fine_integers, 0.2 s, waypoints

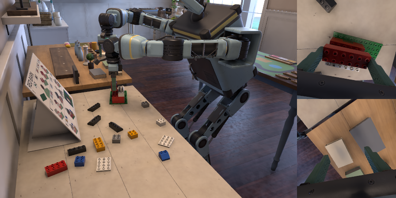R 559 -304 179, 1 0 -100, 95 -32 0, 77. L 612 -30 94, 0 0 -100, -30 -95 0, 94. Base. Camera 936 1053 561, -39 -81 -44, -90 43 3
55915,-30439,17854,-25542,-18283,-112,7744,61168,-2956,9412,-31028,4729,40,9443,0,0,0

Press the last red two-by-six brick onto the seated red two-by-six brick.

55904,-30416,17868,-25540,-18284,-116,7744,61189,-2995,9332,-31041,4711,-9,8444,-5,8,1
